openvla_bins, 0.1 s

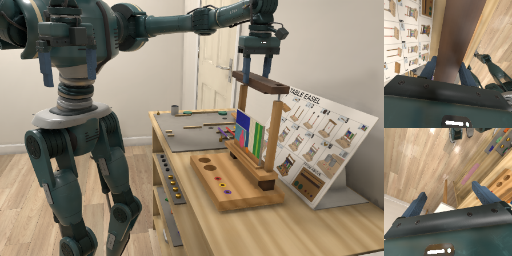R -280 -117 701, -4 94 33, 50 -27 82, 110. L 189 -146 894, -4 94 33, -96 6 -26, 51. Base. Camera 483, 4 -94 -33

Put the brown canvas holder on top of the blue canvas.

128 128 128 128 128 128 255 129 130 129 128 128 128 97 128 128 128
